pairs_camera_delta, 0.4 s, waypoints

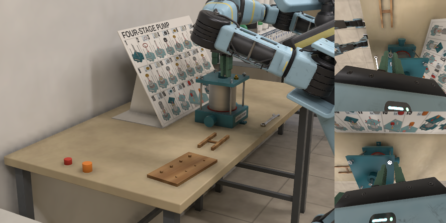R 192 -203 2032, 2 95 30, 29 -29 91, 21. L 210 -137 1820, 1 96 29, -71 -20 68, 12. Base. Camera 638, 0 -95 -30

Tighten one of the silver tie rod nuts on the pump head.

R: position x=+0 y=+0 z=+0 rotation rx=+0.0 ry=+0.0 rz=+0.1 | L: position x=+28 y=-27 z=+41 rotation rx=+0.6 ry=-2.5 rz=-0.8 grip=-12 | base forward=+0 left=+0 turn_left=+0.0
